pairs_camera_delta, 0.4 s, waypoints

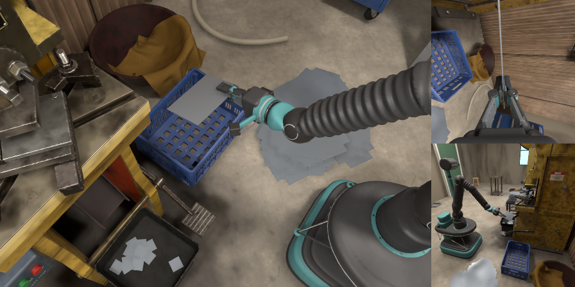R 21 -139 888, -71 -43 56, -20 -64 -74, 0. Camera 1332, 4 -46 -89

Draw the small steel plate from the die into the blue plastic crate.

position x=-26 y=-20 z=+121 rotation rx=-6.9 ry=+6.2 rz=-3.7 grip=-1
